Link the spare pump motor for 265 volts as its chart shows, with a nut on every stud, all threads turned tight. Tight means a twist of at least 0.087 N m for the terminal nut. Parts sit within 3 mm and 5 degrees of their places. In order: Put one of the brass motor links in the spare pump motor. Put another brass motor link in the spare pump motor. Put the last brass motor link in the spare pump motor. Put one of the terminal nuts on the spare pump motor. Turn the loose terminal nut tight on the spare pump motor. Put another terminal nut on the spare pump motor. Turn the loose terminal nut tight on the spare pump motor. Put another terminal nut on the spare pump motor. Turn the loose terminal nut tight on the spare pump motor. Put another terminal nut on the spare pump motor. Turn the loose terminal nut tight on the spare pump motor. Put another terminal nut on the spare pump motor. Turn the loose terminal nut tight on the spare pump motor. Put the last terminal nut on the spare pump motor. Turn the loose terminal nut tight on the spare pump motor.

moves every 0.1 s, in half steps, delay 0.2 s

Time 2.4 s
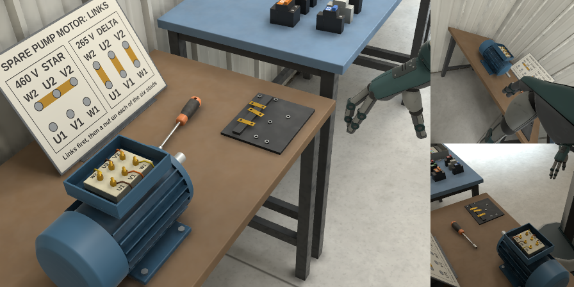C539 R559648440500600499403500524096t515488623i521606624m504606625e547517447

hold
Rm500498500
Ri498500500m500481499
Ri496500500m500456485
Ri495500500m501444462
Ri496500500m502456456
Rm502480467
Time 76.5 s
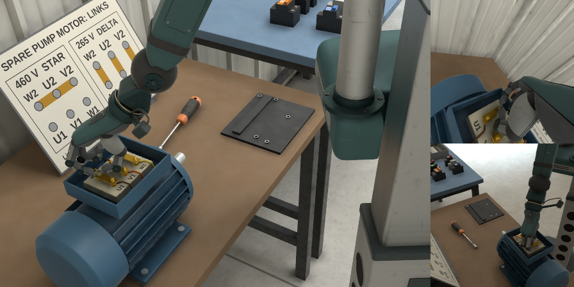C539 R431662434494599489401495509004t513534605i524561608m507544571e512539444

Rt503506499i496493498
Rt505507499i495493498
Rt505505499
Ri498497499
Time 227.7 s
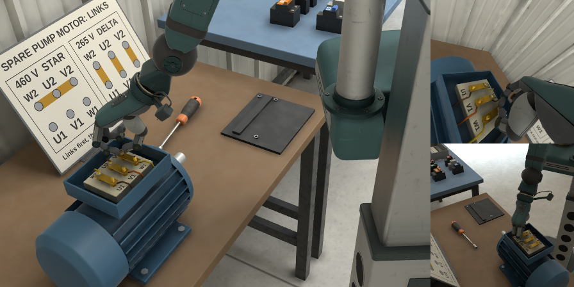C539 R439661448496600496401496509000t515536606i521555609m507544570e516535450

hold
Rt503499499i498501499
Rt503498499i499504500
Rt502497499i499505500
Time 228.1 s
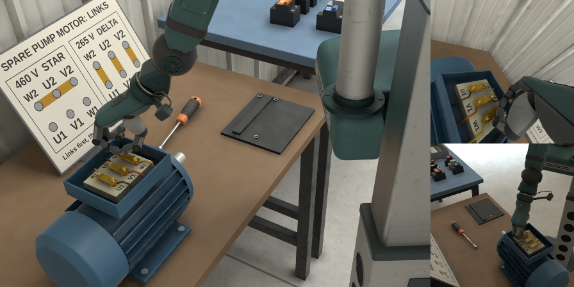C539 R439661448496600496401496509000t518536607i519556609m507544570e516535450

Rt498498499i501504500
Rt493499500i505501500
Rt490501500i509498500
Rt490502500i509497500
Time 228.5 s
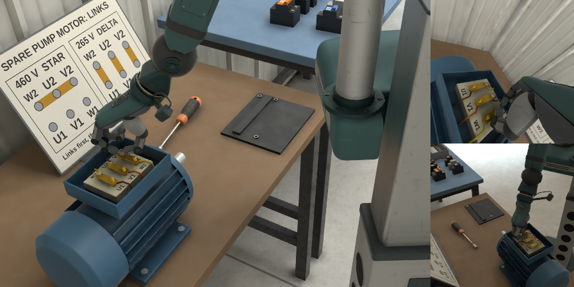C539 R439662448496600496400496509004t520533605i518560609m507544570e515535450

Rt495503500i504495499
Rt501506499i498493498
Rt506509498i495490497
Rt507507498i495492497
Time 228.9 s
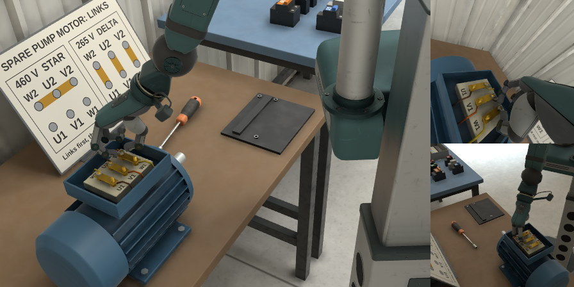C539 R439662448496600496400496509001t510535605i528557608m507544570e515535450

hold
Rt507507497
hold
Rt506507496i497494496
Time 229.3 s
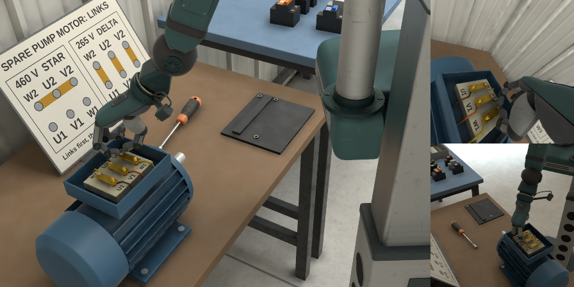C539 R439662448496600496401496509000t513537607i525554609m507544570e516535450

hold
Rt506508495i496493495
Ri497493496
Rt505508496
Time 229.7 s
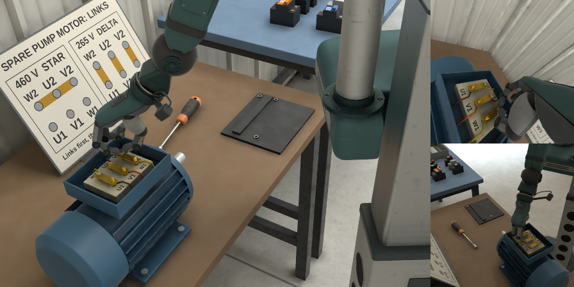C539 R439662448496600496401496509000t516536607i523555609m507544570e516535450

Rt503500499i500500499
Rt503499499i499503500
Rt503498499i499505500
Rt500498499i500505500
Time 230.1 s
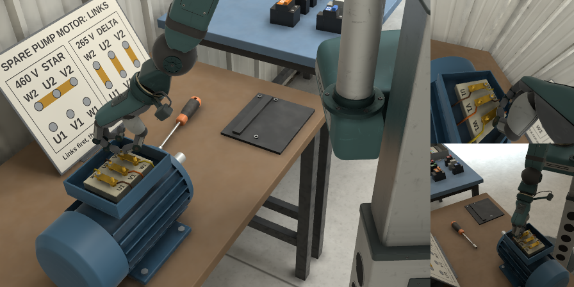C539 R439661448496600496401496509000t518535607i518556609m507544570e516535450

Rt496498500i504502500
Rt491500500i508499500
R500500500t489501500i509497500
Rt493503500i506496500
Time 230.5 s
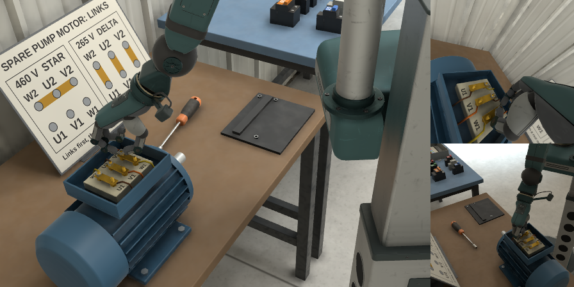C539 R439662448496600496400496509004t520533605i519560608m507544570e515535450

Rt498505499i500494498
Rt504508498i496491497
Rt506509497i495490496
Rt506507498i496494497
